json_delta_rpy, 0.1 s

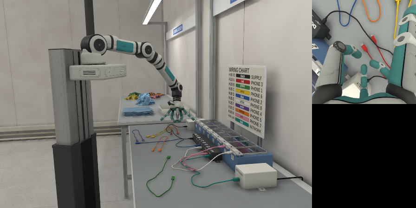R 434 464 935, 8 -38 -92, -24 89 -38, 29, tips 0 -23 133, 111 -36 131, 13 18 133, -13 18 133, -111 -36 131. Base. Camera 803 -1355 1366, -27 95 -16, 96 27 -3

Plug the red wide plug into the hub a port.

{"arm": {"rotation": {"roll": 0.0, "pitch": 0.0, "yaw": -0.2}}}
